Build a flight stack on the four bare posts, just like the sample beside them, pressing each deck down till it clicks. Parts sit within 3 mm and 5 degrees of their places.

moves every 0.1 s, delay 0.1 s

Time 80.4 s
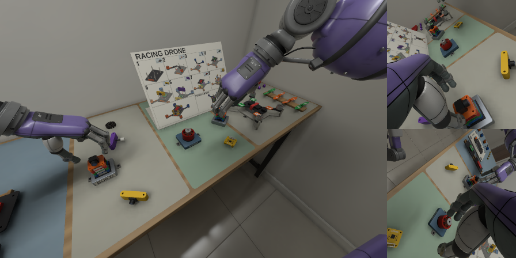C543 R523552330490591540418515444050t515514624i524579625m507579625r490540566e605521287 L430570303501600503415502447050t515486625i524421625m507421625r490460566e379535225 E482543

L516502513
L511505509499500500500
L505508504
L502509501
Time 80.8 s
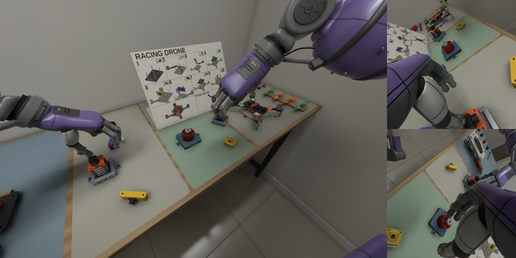C543 R523552330490591540418515444050t515514624i524579625m507579625r490540566e605521287 L435571307501600501415501447050t515486625i524421625m507421625r490460566e380536231 E482543

L500509500
L500511500
L500514500
L499516500t501498500
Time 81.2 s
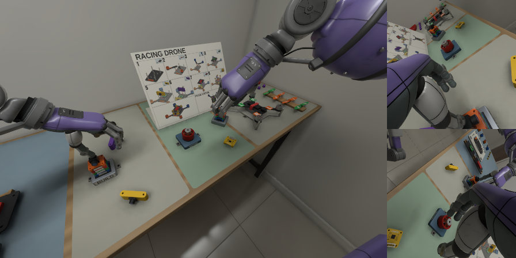C543 R523552330490591540418515444050t515514624i524579625m507579625r490540566e605521288 L435572307500600501415501447051t515487624i524421625m507421625r490460566e380536232 E482543

L499516499
hold
Lt500497501
hold
L499512499502500497500t500496501
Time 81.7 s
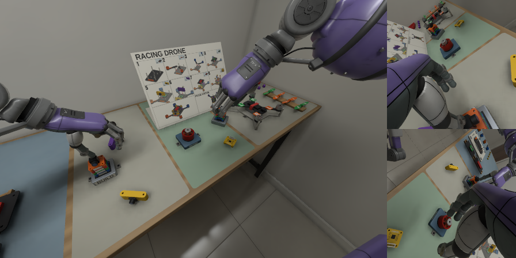C543 R523552330490591540418515444050t515514624i524579625m507579625r490540566e605521288 L435572307499600501415499447052t515487624i524421625m507421625r490460566e380536232 E482543

L498500498507500499500
L496484496514500502500
L491464494521500504500t500497501
L484449490524500506500t500501500
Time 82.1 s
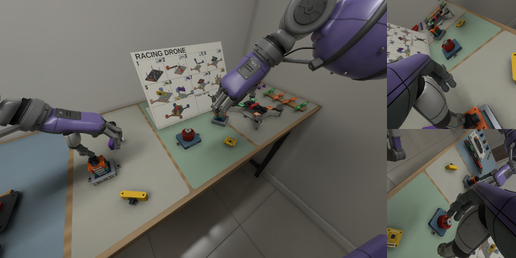C543 R524552329490591540418515444050t515514624i524579625m507579625r490540566e605521287 L435570306497600509415502447048t515484625i524421625m507421625r490460566e380536228 E482543

L477447489519500507500e493482465
L474450490513500506500t500502499
L478461492509500504500
L484473493506500503500t500501500
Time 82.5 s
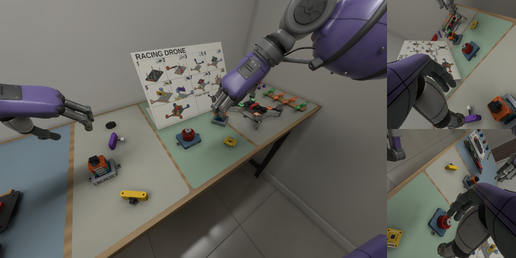C543 R523552330490591540418515444050t515514624i524579625m507579625r490540566e605521287 L426548304488592536415509448049t515485624i524421625m507421625r490460566e377529215 E482543

L491485496503500502500
hold
L500501501500500500500
hold
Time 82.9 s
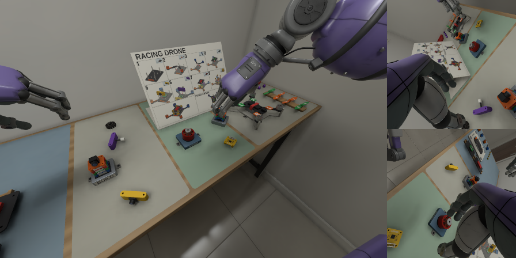C543 R523552330490591540418515444050t515514624i524579625m507579625r490540566e605521287 L421541302485590542415510449050t515486624i524421625m507421625r490460566e376528211 E482543

hold
hold
L500500500
hold
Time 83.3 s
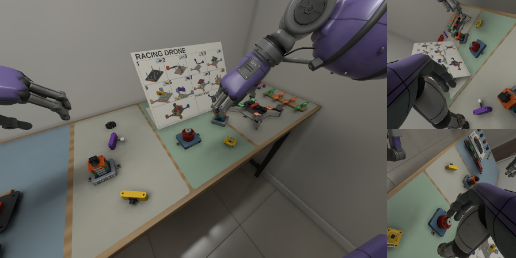C543 R523552330490591540418515444050t515514624i524579625m507579625r490540566e605521287 L421541302485590542415510449050t515486624i524421625m507421625r490460566e376528211 E482543

hold
hold
hold
hold
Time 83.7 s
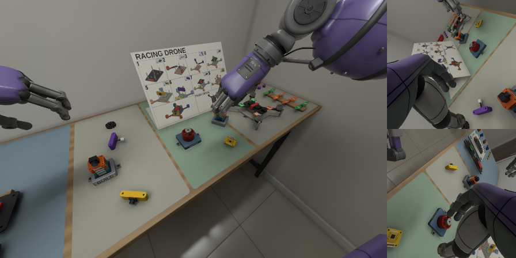C543 R523552330490591540418515444050t515514624i524579625m507579625r490540566e605521287 L421541302485590542415510449050t515486624i524421625m507421625r490460566e376528211 E482543

done
